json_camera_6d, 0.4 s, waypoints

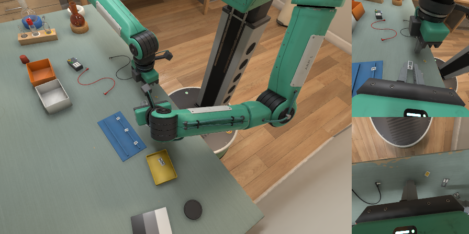R -120 -108 813, -10 56 82, 60 69 -40, 0. L -104 -44 730, -35 -32 88, 93 -25 28, 15. Camera 631, 9 -56 -82
{"right": {"position": [-0.120, -0.108, 0.813], "rotation": [0.791, -0.456, 0.408, 0.603, 0.690, -0.400], "gripper": 0.000}, "left": {"position": [-0.104, -0.044, 0.730], "rotation": [-0.130, -0.915, -0.382, 0.929, -0.247, 0.276], "gripper": 0.015}}

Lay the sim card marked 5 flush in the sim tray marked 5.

{"right": {"position": [-0.113, -0.112, 0.816], "rotation": [0.791, -0.467, 0.396, 0.606, 0.689, -0.398], "gripper": 0.015}, "left": {"position": [-0.103, -0.045, 0.730], "rotation": [-0.129, -0.915, -0.382, 0.929, -0.247, 0.277], "gripper": 0.010}}
